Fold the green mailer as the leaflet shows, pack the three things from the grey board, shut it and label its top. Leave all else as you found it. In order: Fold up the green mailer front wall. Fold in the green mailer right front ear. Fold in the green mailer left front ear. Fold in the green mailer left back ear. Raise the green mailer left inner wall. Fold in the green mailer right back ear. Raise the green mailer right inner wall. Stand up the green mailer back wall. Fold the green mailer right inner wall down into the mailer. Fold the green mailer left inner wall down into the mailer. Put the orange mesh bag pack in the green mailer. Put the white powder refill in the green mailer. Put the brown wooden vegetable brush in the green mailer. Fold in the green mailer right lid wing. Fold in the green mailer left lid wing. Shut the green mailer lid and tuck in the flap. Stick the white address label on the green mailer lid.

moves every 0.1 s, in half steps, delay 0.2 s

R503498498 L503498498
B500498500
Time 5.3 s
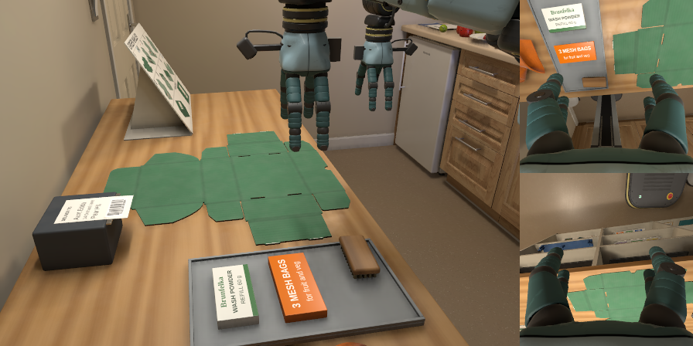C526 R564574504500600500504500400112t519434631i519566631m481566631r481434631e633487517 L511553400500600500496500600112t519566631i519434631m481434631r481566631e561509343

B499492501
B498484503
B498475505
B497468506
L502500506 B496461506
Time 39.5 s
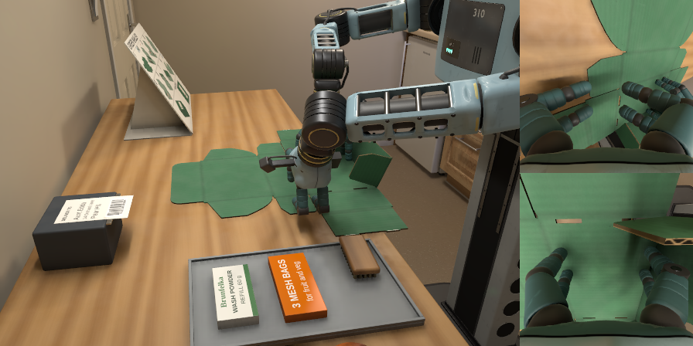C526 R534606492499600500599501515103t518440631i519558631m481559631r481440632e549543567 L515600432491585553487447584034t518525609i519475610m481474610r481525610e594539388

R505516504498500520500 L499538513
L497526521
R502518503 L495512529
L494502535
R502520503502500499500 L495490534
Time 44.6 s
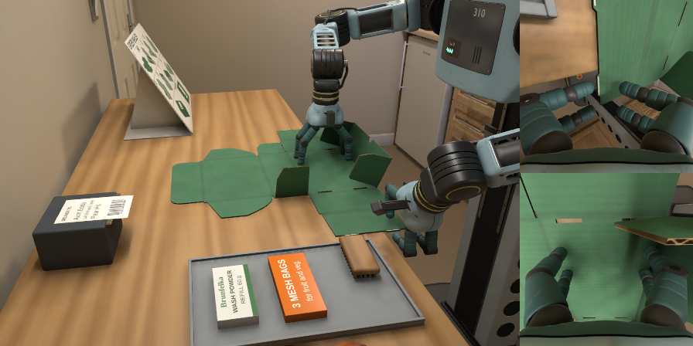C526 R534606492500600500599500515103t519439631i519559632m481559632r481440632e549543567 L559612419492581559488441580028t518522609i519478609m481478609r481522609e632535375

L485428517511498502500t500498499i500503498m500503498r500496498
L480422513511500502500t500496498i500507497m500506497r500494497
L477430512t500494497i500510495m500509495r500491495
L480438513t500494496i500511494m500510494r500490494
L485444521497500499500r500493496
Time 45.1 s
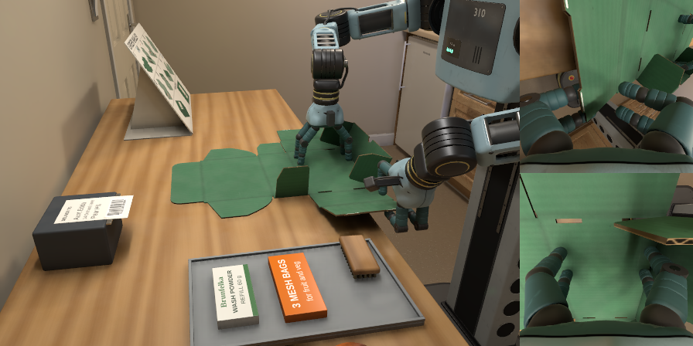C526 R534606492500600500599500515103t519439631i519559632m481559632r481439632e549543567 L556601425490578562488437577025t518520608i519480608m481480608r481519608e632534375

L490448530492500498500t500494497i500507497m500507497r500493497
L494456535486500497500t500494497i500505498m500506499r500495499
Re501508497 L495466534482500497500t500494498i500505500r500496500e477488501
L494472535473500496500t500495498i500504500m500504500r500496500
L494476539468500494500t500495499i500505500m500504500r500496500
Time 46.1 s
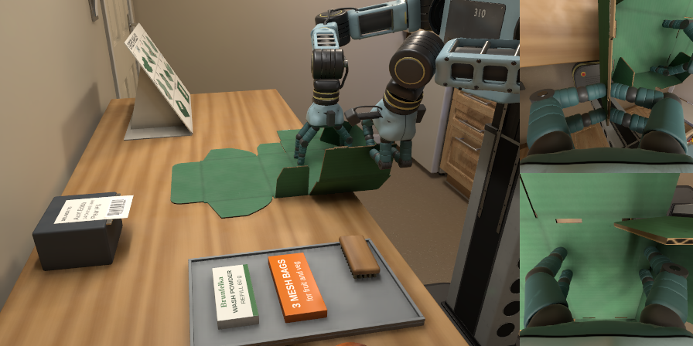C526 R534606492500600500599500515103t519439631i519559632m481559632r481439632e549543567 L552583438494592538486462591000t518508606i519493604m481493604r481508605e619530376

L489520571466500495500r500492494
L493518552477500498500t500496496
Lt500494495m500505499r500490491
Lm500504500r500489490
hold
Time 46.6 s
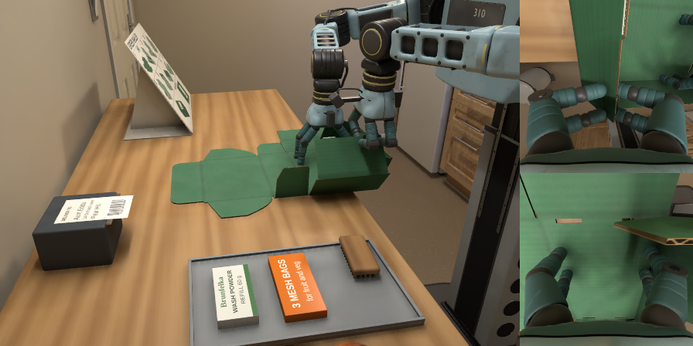C526 R534606492500600500599500515103t519439631i519559632m481559632r481439632e549543567 L550585451498600509485491598003t518511609i519492604m481492604r481511609e597527386

Lt500493494i500504500m500504501r500489489
Lt500495496i500503501m500503501r500491492
L500502500t500498498i500501500m500501500r500497497
L501496497t500501500i500499500m500499500r500501500
L502478492t500503500i500497500m500497500r500503500
R504516502 L502458489t500506500i500495501m500495501r500505500
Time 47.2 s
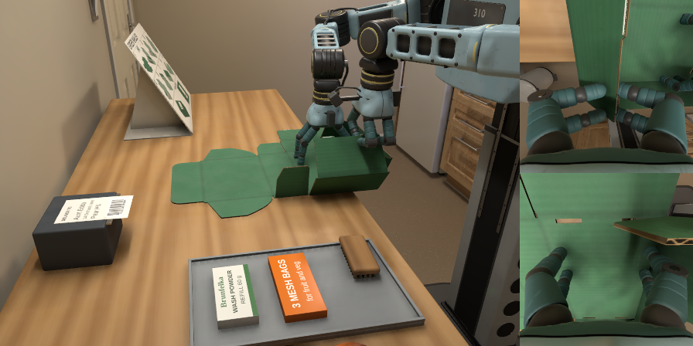C526 R534606492500600500599500515103t519439631i519559632m481559632r481439632e549543567 L550585452498600507485492599003t519511609i519492604m481492604r481511609e596527386

R502508503 L502432492t500507500i500491503m500491503r500508500e511472495
R499490503 L501420497501498497500i500489504m500489504r500506500
R494452502 L493438512501484497500i500490504m500490505
R489412502499498503500t500503501i500497501m500496501r500505501 L487468525499470498500i500496503m500496503
R483408504496486505500t500512502i500482502m500482502r500519502 L483492532498460497500i500500501m500500501
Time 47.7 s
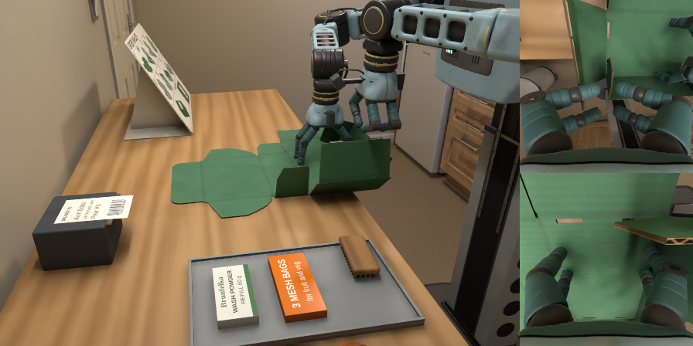C526 R534606492500600500599500515104t519440631i519559632m481559632r481440632e548542567 L550575450498600509485491598018t518518609i519484606m481484606r481518609e598523385

R478426507493472507500t500504500i500497499m500497499r500502499 L482500535498456497500m500502500
R475444509488464508500t500510499i500492498m500493498r500507498 L480502536499454498500
R471452511487460509500t500508499i500494498m500495498r500505498 L479502535499454498500t500506501i500495501m500495501r500506501
R469456515485460510500t500510497i500491496m500491497r500508498 L479502535499454498500t500517510i500482511m500482511r500518511
R468462520488460510500t500511489i500488489m500489490r500510491 L481504533497456499500t500524520i500475522m500475522r500525522
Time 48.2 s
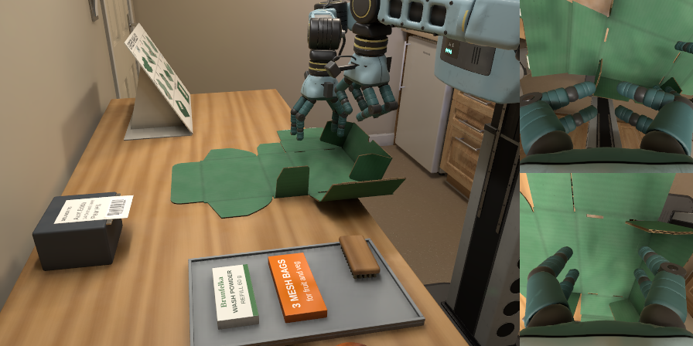C526 R529589493497600496596504528088t519447632i519552632m481552632r481448632e548535570 L546571456498600507457493590023t518519609i519480609m481481609r481519609e592520390

R466470529488460510500t500515484i500485484m500486485r500513486 L481506533497456499500t500536519i500467520m500467520r500533520
R466480536488460510500t500515484i500485484m500485483r500516483 L483506532497456499500t500527512i500476513m500476513e471490533
R465492541488460510500t499511488i500488487m500488486r500513486 L483510532499454498500t500517504i500484505m500485505r500517504e473492532
R465500546486460511500i500492491m500491490r500510489 L483514532499454498500i500490501m500490501r500510501
R465504546485460510500i500497496m500497496r500503495 L485520529499456498500
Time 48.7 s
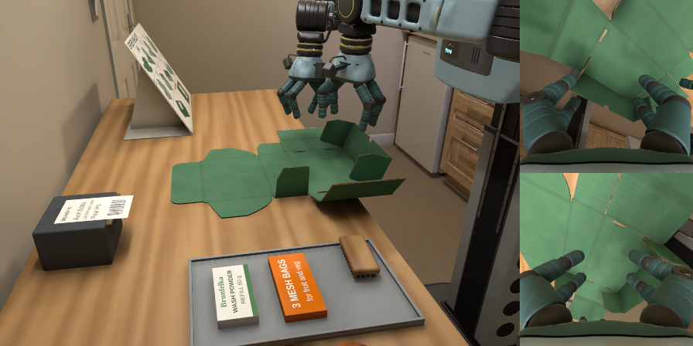C526 R521581497493598483581516556049t519468617i519533618m481534619r481465620e550533579 L541572463498600504428495569091t519556630i519449630m481449630r481551631e585519397

R465506546487462509500t500502498i500498497m500497497r500502497 L486524526499456498500r500503500
R466506548488462510500t500503498i500495498m500495498r500505498 L490528521499456498500
R465506546488460510500t500508496i500488494m500488494r500512495 L492532517499454498500
R467506545488460510500t500502499i500497499m500497499r500504499 L492534514497454499500
R467508545488460510500t500498501i500503501m500503501r500497500 L494534513497456499500
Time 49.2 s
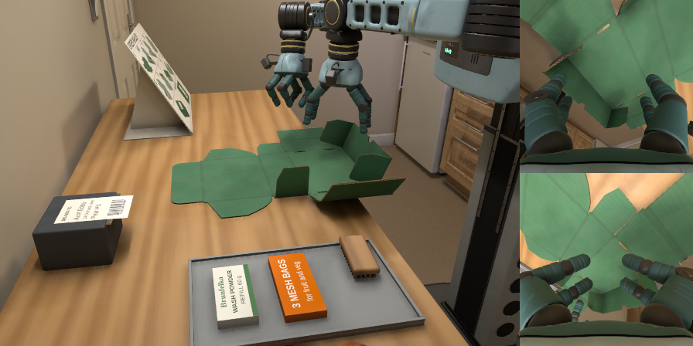C526 R513581507493595470559528576034t518475610i519525610m481525610r481474610e554536590 L537577469499600503408498539106t519561631i519439631m481439631r481561631e579519404

R467512542486460511500 L495536510499456498500
R468518539486460511500 L498536508499456498500
R473532532488460510500 L498538508499456498500
R480542520488460510500 L499538506499460498500
R488550508488460510500 L500538504500474500500
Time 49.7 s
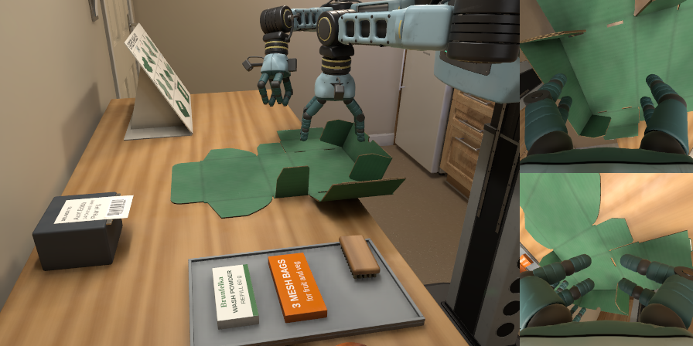C526 R505584517497591459530540587032t518475610i519524609m481524609r481476609e558539597 L535585472500600501400500504106t519561631i519439631m481439631r481561631e576522408

R493554497488460510500 L502538503
R496554490488462510500 L503538501
R499552491488464510500 L504538500500500500500
R502534492491474508500 L504536500
R502516496 L504534500
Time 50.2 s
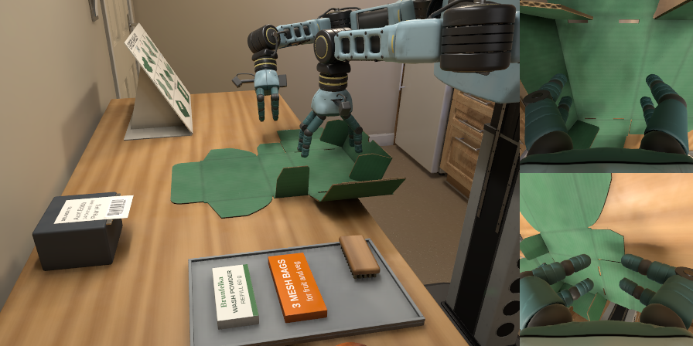C526 R502595519505586450499550587033t518475610i519525609m481525610r481475609e559545595 L535594474500600500401500485106t519561631i519439631m481439631r481561631e575526409

L504524500e498506504
hold
hold
hold
hold
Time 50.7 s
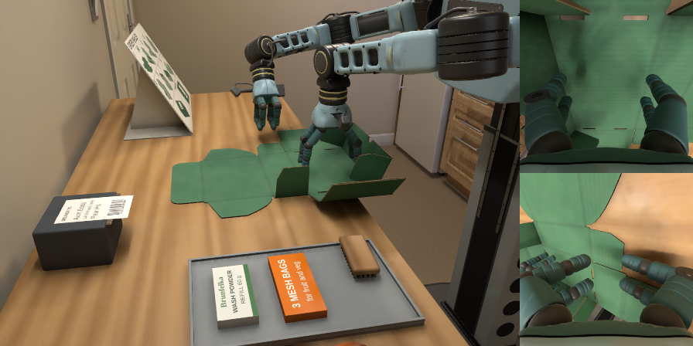C526 R501599518508585447487553584033t518475610i519525609m481525610r481475609e558548594 L535600474500600500401500485106t519561631i519439631m481439631r481561631e574528410

hold
R503498498 L503500498
R502498496 L505500497
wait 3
L502516499
L503530498
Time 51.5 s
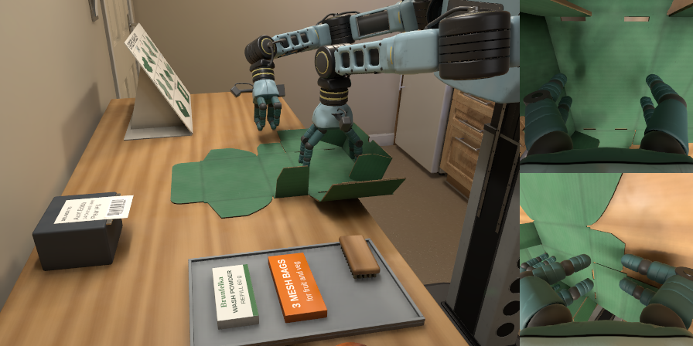C526 R501599518508585447487553584033t518475610i519525609m481525610r481475609e558548593 L535600473500600500401500486106t519561631i519439631m481439631r481561631e574528410

R503502498 L503536498
R503506498 L503530498
R503510498 L502524499
R503510498 L502518499499500503500
R503512498 L504518500498500508500
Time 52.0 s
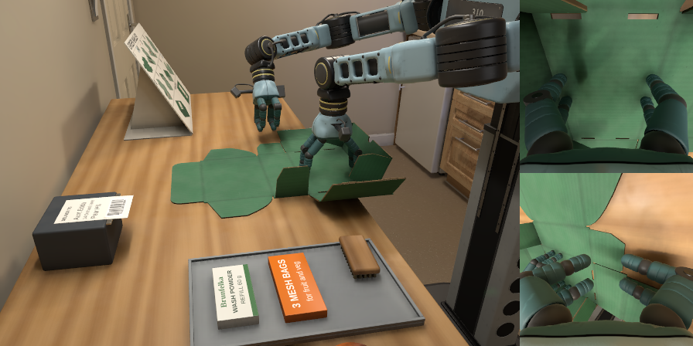C526 R502600517508585447487553584033t518475610i519525609m481525610r481475609e558548593 L535606473500600500401500485107t519561631i519439631m481439631r481561631e574530410

R501514497 L504516500497500514500
R500524496 L506516498497500521500
R500534493 L506514498497500521500
R502530485 L504516500496500517500i500502501m500501501
R504518476
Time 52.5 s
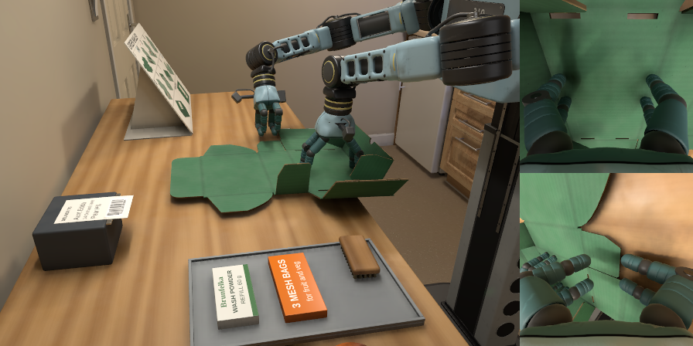C526 R502604517508585447487553584033t518475610i519525609m481525610r481475609e558549592 L536606473492600499401492485107t519561631i519438631m481438631r481561631e574530409

R505506466e489498483
R505498463 L502518499499500503500m500501501
R505482471 L502520499500500500500t500499500i500502501
R504466481 L499520498501500494500
R503458482 L499522498501500490500m500501501
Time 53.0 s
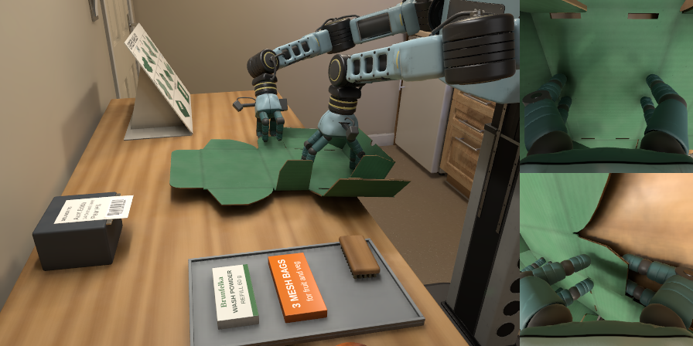C526 R503607511508585447487553584033t518475610i519525609m481525610r481475609e557551589 L536605473488599498402488486107t519562631i519438631m481439631r481561631e575529409

R503456475 L499522498501500487500
R506458461504500500500 L499522498501500487500i500503501
R508464450507500500500m500499499 L500522500501500487500
R511472439510500501500 Lm500502501
R511482431511500502500
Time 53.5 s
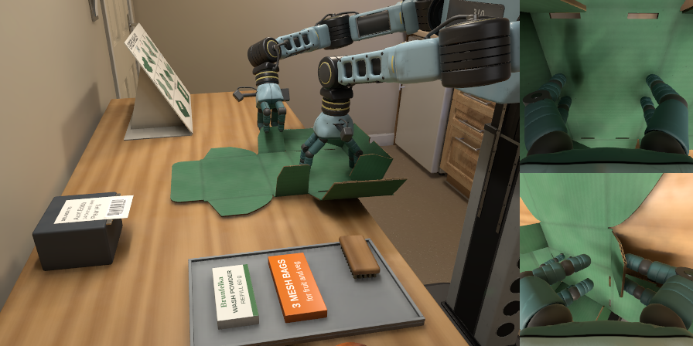C526 R504598505507585448487552584034t518475610i519525610m481526610r481475609e555548587 L535606473498600500401498486107t519561631i519438631m481438631r481561631e574531410

R510496427511500502500
R510512430511500502500 Li500503501
R510526434510500501500
R510536444510500501500
R508540457511500502500
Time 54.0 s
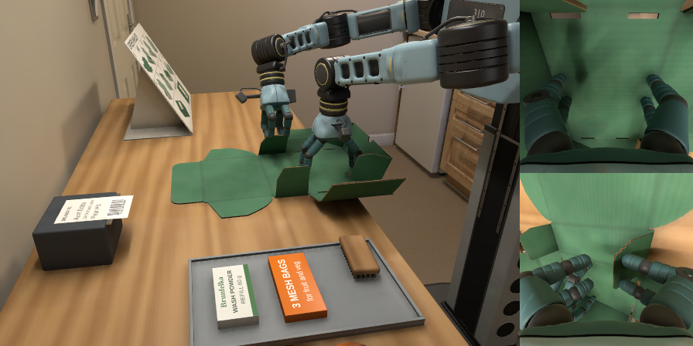C526 R506597490506590456487545589034t518475610i519525610m481525609r481475609e550545575 L535606473500600500401500485107t519561631i519439631m481439631r481561631e574531410

R504540469511500502500 Lt500498501
R503532482
R501522490 Lm500502500
R501512494
Li500504501
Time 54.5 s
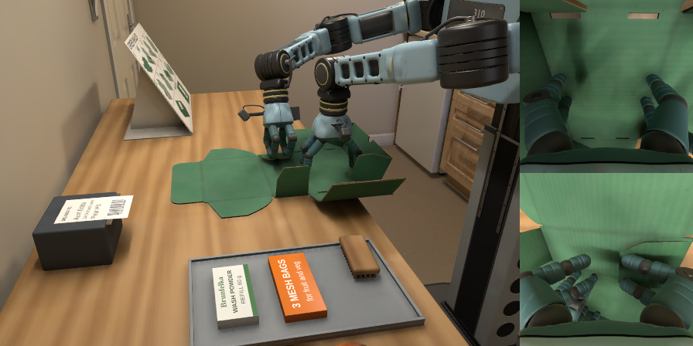C526 R508605482506593463486538592034t518475610i519525609m481525609r481475609e549546564 L535606473500600500401500485107t519561631i519438631m481439631r481561631e574531410

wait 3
Lm500503501
R498502501
R497502502 Li500504502r500499501
hold
hold
Lm500503502
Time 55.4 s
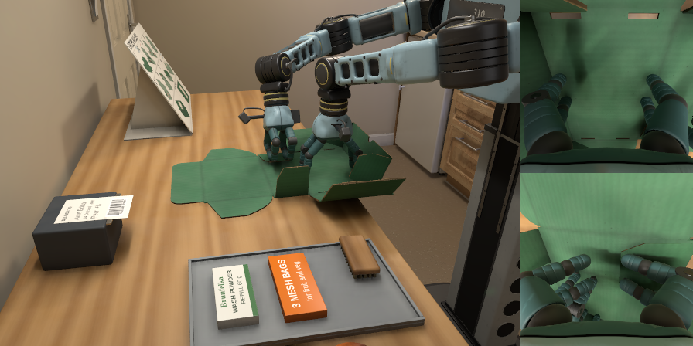C526 R507606481506593463486538592033t518475610i519525609m481525609r481475609e549547563 L535606473500600500401500485107t519562631i519439631m481439631r481561631e574531410

Lt499497502
Lt499497501
R499482503497500499500 Li500505502
R498450508494500499500 Lt500499500i500504501r500499500
R498418515492500498500i500501501 Lt500496501i500508502m500508502r500493502
R500400522490500499500 Lt500494501i500511502m500511502r500490502
R504408543490500499500t500501499i500498499m500498499r500502499 Li500510502m500509502r500491502
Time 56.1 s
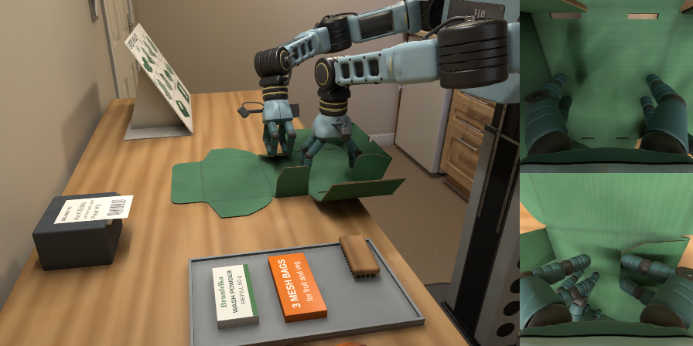C526 R507601482506592461486540591034t518475610i519525609m481525609r481475609e549546565 L535606473500600500401500485107t518561631i519438631m481439631r481561631e574531410

R512430571492500498500t500504498i500494497m500494498r500506498 Lt500495501i500508502m500508502r500492502
R523458592492500495500t500503499i500497499m500497500r500503500 Lt500496501i500506501m500506501r500494501
R533478604492500495500t500503499i500497499m500496499r500504499 Lt500497501i500505501m500505501r500496501
R542494604493500497500t500500501i500501501m500501501r500499501 Lt500498501i500504501m500504501r500497501
R550508601493498497500r500499501 Lt500499501i500503501m500503501
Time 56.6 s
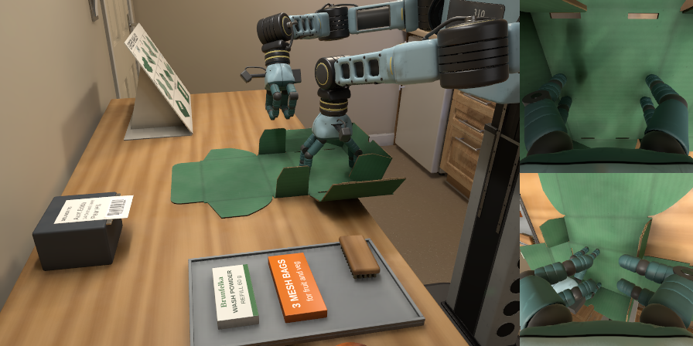C526 R510584496506589454487546588027t518478608i519521608m481521608r481479608e551541580 L535606473500600500401500485106t519561631i519439631m481439631r481561631e574531410

R557518597493498497500i500501501 Lr500498501
R558522596493498497500 Li500502501m500502501
R560524594493500497500 Lt500499500
R560526594495500496500 Lr500499500
R560526594495498496500
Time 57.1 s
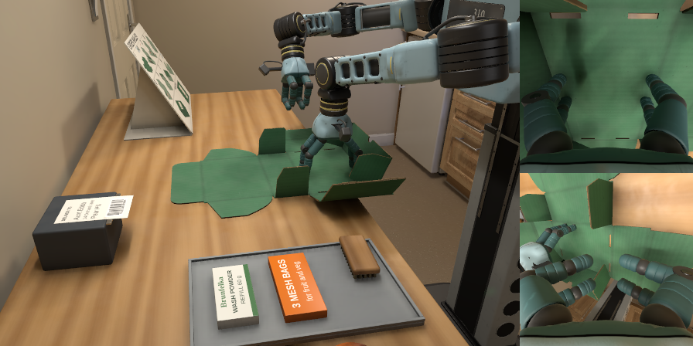C526 R522586518506586449487551585028t518478609i519522609m481522609r481478609e564542604 L535606473500600500401500485106t519561631i519439631m481439631r481561631e574531410

R559526593493498497500 Li500502501
R559532588493498497500
R555546583493500497500 Lm500501501
R545568566495500496500
R526588540493500497500
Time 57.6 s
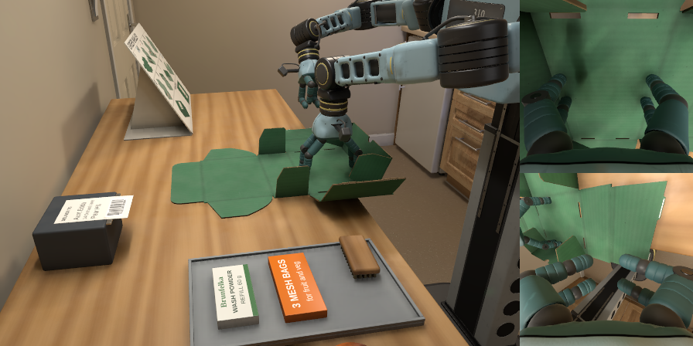C526 R535592539507583445487556582028t518478609i519522609m481522609r481478609e584539620 L535606473500600500401500485106t519561631i519438631m481439631r481561631e574531410

R511594514
R503584498
R504558481
R506530458e475514487
R507496451498500501500
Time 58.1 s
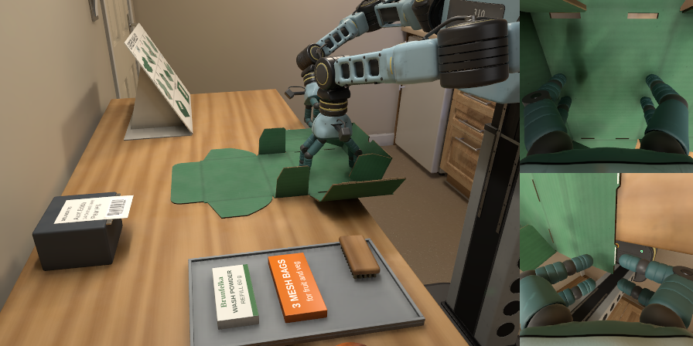C526 R540610545509580441488559580028t518478609i519522609m481522609r481478609e590539623 L535606473500600500401500485107t519561631i519438631m481438631r481561631e574531410

R500460460494500499500
R496436474492500498500t500502499i500498499m500498499r500502499
R488424481489500498500t500504498i500495498m500495498r500505498
R486426483t500505497i500492496m500492496r500508496
R486434485494500499500t500507496i500489493m500489494r500511494
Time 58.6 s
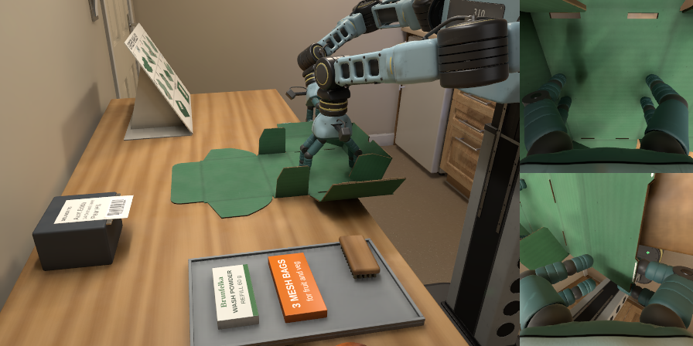C526 R540605537509579439489562578027t518479609i519522609m481522609r481479609e587540622 L535606473500600500401500485107t519561631i519438631m481438631r481561631e574531410

R488442481500500500500
R496446472506500501500t500506497i500491496m500492496r500508496
R502452466511500502500t500506498m500494498r500506499
R505462466515500502500t500506498i500495500m500495499
R505470466523500502500t500505498i500496500m500495499r500504500
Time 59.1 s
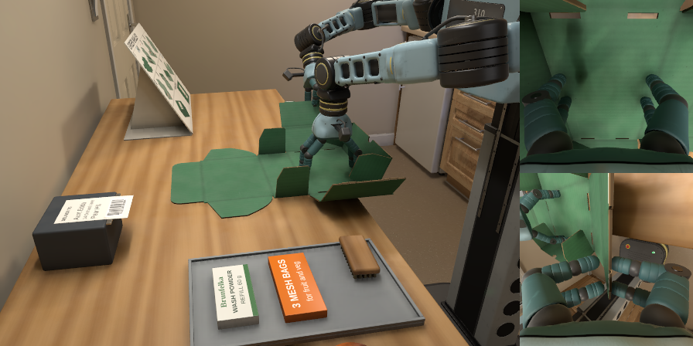C526 R538591533509578438489563577008t518486606i519510603m481511603r481491603e586538621 L535606473500600500401500485107t519561631i519438631m481438631r481561631e574531410

R505474463528498503500t500504499i500495500m500495500r500504500
R506480458537498505500t500504499i500495499m500495499r500505499
R506486454540500508500i500495499m500495499
R508496445543500508500m500495498r500506497
R508502438545500507500
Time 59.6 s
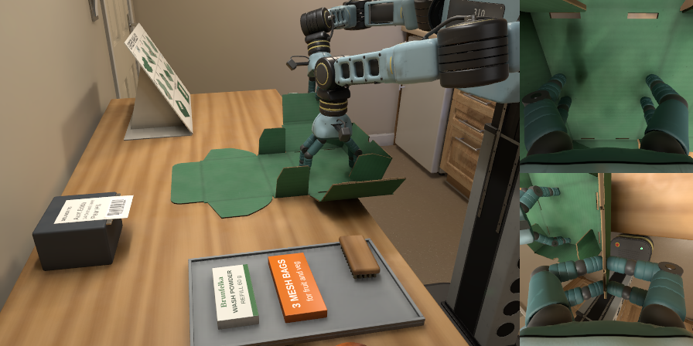C526 R539584525507589456487545588000t518492605i519507604m481507604r481493605e576538616 L535606473500600500401500485107t519561631i519438631m481438631r481561631e574531410

R510510430542500506500e414490398
R510518427538500507500i500495498r500507495
R509520440529500505500r500509493
R505516463t500506495i500495498m500495498r500510491
Ri500496499r500511489
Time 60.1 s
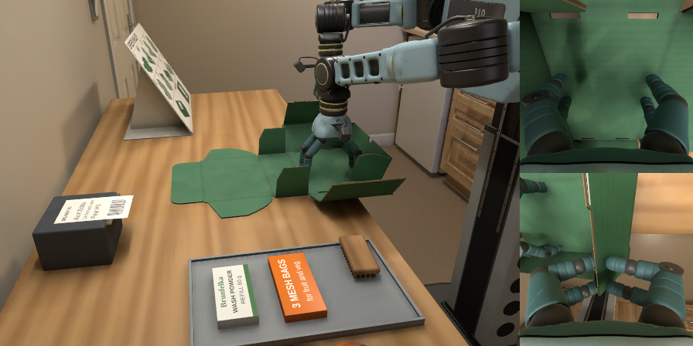C526 R541585512502599487486513598002t518489609i519507604m481508604r481490609e557537596 L535606473500600500401500485107t519561631i519438631m481438631r481561631e574531410

hold
Rt500507493i500496500m500496500
hold
R499504498t500504497i500498501m500498501r500506495
R498500501t500500501i500499500m500499500r500500501
R499488506t500498500i500502500m500502500r500498500
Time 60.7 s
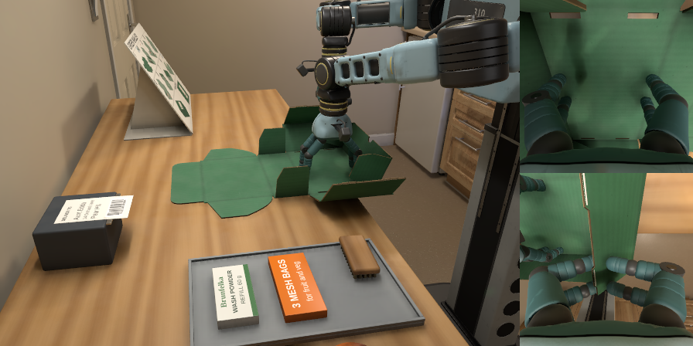C526 R541586510501600492486508599003t519489609i519508604m481508604r481489609e554536589 L535606473500600500401500485107t519561631i519438631m481438631r481561631e574531410

R498472511t500495500i500504500m500504500r500496500
R498448511t500492499i500508502m500508502r500492499
R498422508t500494500i500511504m500511504
R479428497496494500500t500491500i500517505m500517505r500489500 L493518497
R445462485489488505500i500515504m500512504 L472518494
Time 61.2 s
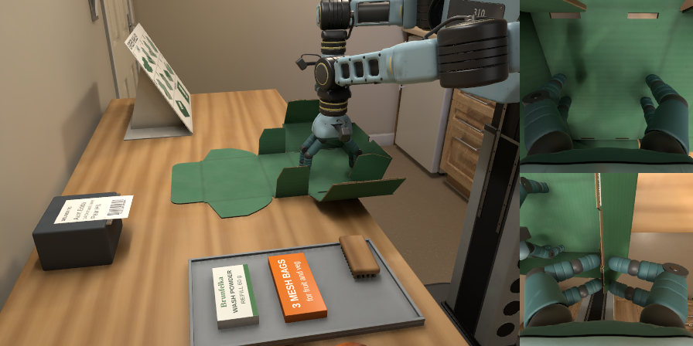C526 R541581511501600491486509599011t519484609i519511604m481512604r481486609e554535590 L535606473500600500401500485107t519561631i519438631m481438631r481561631e574531410

R413496475481482507500i500507502m500506502 L454518491
R396514471478480510500i500501501 L440520491
R391520470476478511500 L437520490
R391520470476478511500 L439520489501498497500
R391520470476480511500 L440518488
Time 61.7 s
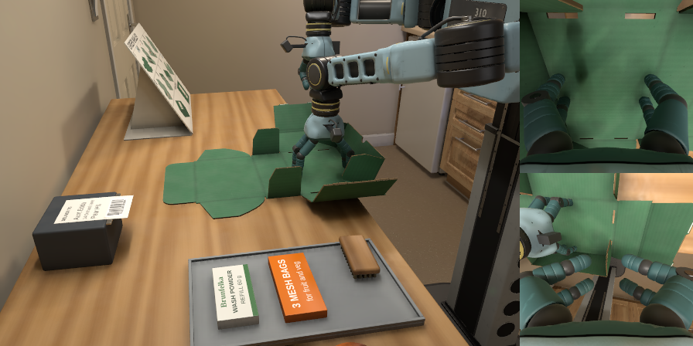C526 R529572508499598481476518595033t519475609i519525609m481525609r481475609e553533589 L529606473499600500401499486106t519559631i519436630m481436630r481559631e573532413

R391520470474480512500 L440520488
R391520470474480512500 L451520491
R390520473475480513500 L474522493
R393530473477480512500
R400544476475480513500
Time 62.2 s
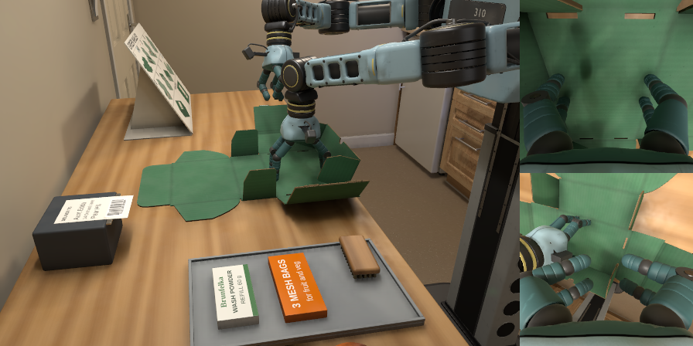C526 R505576501497593463459533585034t519475609i519525610m481525609r481475609e551537581 L517606471499600500401499485106t519559631i519436630m481436630r481559631e570533419

R406562479475480513500
R415576485476482518500
R434568490480488517500
R462546496
hold
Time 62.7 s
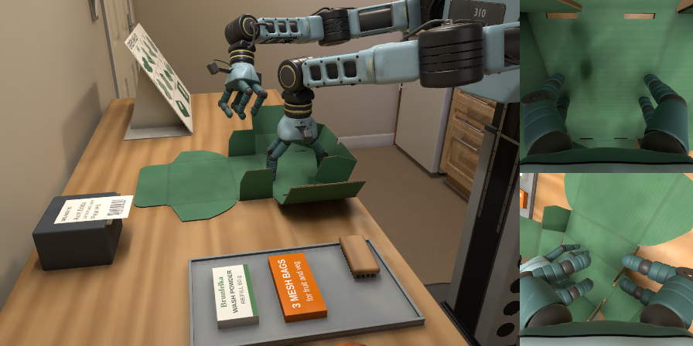C526 R483585496497584445443543570034t519475609i519525610m481525609r481475609e548543566 L516606471499600500401499485107t519558631i519436630m481436630r481559631e570534420

hold
hold
R497502499500500500500
hold
hold
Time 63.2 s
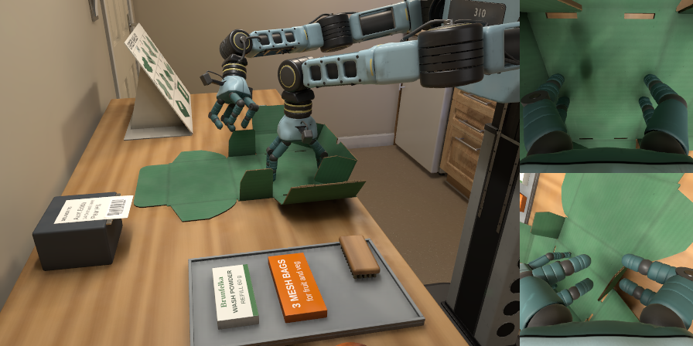C526 R478591495494581441439544566034t519475609i519525610m481525609r481475609e549545563 L516606471499600500401499485107t519558631i519436630m481436630r481559631e570534420

R501530497499500503500
R505558497499502503500
R508572495
R511560495
R525524494500496504500
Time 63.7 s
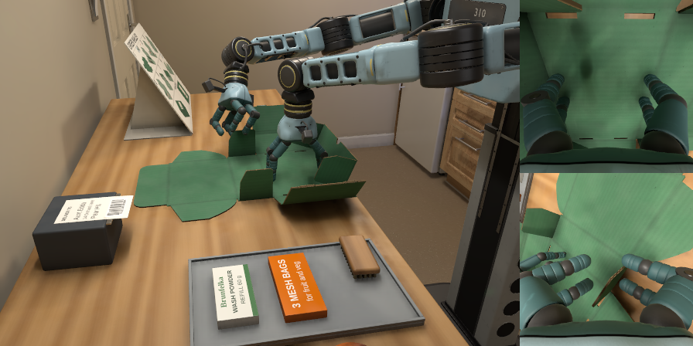C526 R479597495493580441439543566034t519475609i519525610m481525609r481475609e549547563 L516606471499600500401499485107t519558631i519436630m481436630r481559631e570534420

R537488498498494508500
R543468501497494514500
R545466504497496518500
R550474504497498521500
R554480506497500521500i500498498
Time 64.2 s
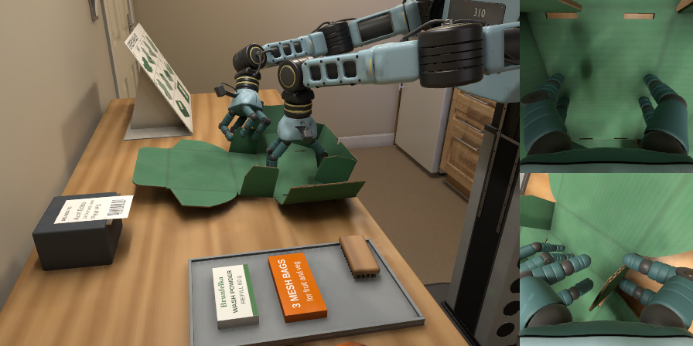C526 R485598495489579440434539564035t519475609i519526611m481525609r481475609e551551572 L516606471499600500401499485107t519558631i519436630m481435630r481558631e570533420

R556488507497500521500
R559496507497500521500
R559504507494500520500i500499499
R559512507494500520500
R556520507496500519500
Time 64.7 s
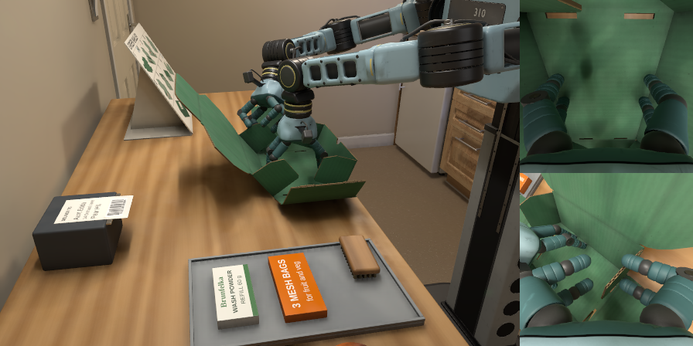C526 R497592496474574438428527563033t519475609i519524609m481525609r481475609e557551589 L516606471499600500401499485107t519558631i519436630m481435630r481559631e570534420

R553526504496500519500
R534526502i500501501
R516526499499500506500i500501502e509502511
Ri500502503e501498502
hold
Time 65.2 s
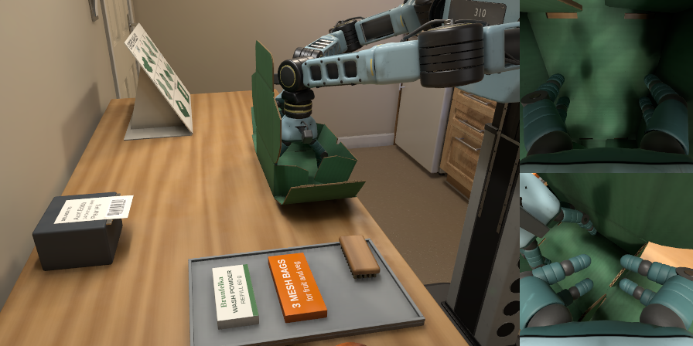C526 R508595498463567436424518563032t519475609i519523607m481525609r481475609e564554599 L516606471499600500401499485107t519559631i519436630m481436630r481559631e570534420

Ri500504504
hold
Ri500506505
L500518496
R496514498500500496500i500507506 L500504496
L501484494
Ri500508506 L501446497
Ri500510507 L503410498500500500500t500501500
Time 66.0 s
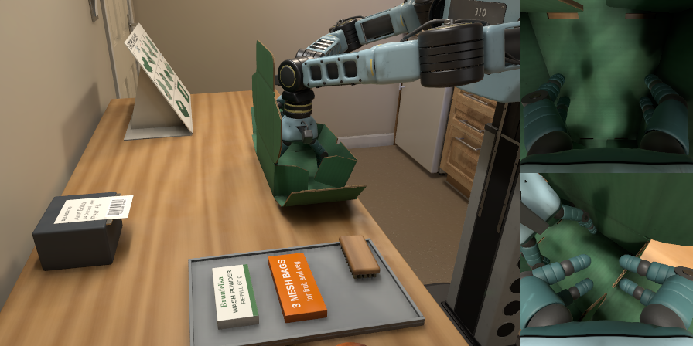C526 R508596498463567436424517563030t519475609i519522607m481525609r481475609e565553600 L516606471499600500401499485107t518559631i519437630m481437631r481560631e570534420

R500512500i500512508 L515390490498500508500e516436469
Ri500513508 L532392480497500514500
Ri500514508 L551408465497500518500t500501500i500499500r500502500
Ri500515508 L569430456497500518500
Ri500515508 L583466447497500518500
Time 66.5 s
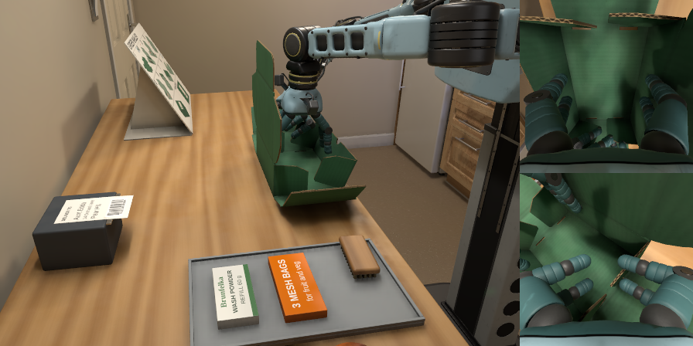C526 R508596498463567436424517562029t519475609i519521607m481525609r481475609e565553600 L518588469495600499401495485104t518560631i519440631m481439631r481559631e572524414

Ri500516507 L586502445496500519500
Ri500516507 L565548454496500519500
Ri500516507 L533576467496500517500
Ri500516507 L493564481499500506500
L462528489501500497500
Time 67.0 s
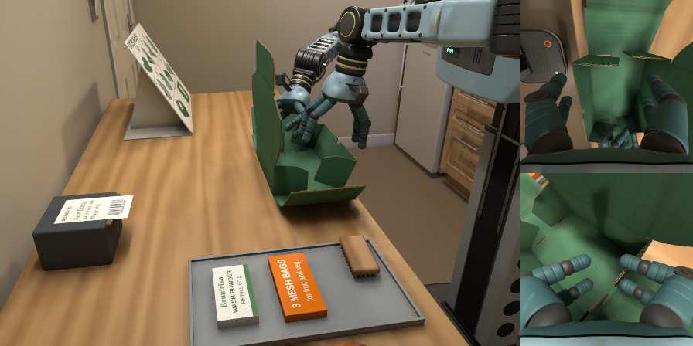C526 R508595498463567436424517562032t519475609i519523609m481525609r481475609e565553600 L534583458479598497404478485106t518561631i519439631m481439632r481561631e586519396

Ri500516507 L450504492502500492500
Ri500517507 L452496495501500490500
Ri500517507 L463500495501500490500
L475504497501500490500
L485508498502500489500
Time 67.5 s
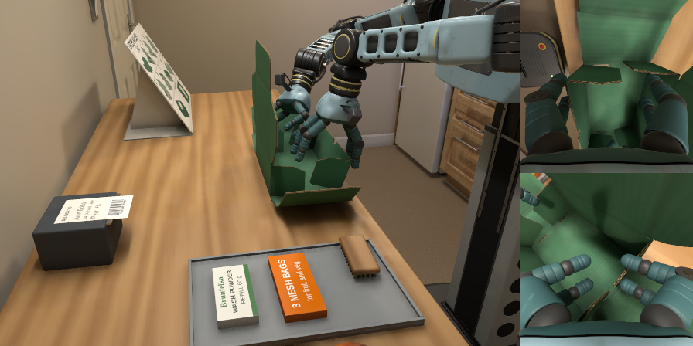C526 R508595498462567436424517563033t519475609i519524609m481525609r481475609e565553600 L528590455480598497403479485106t518561631i519439631m481439631r481561631e584523397

Ri500517507 L491510501502500489500
L494512502502500492500m500501500
L496512500
hold
Rm500499500 L497510499m500501500
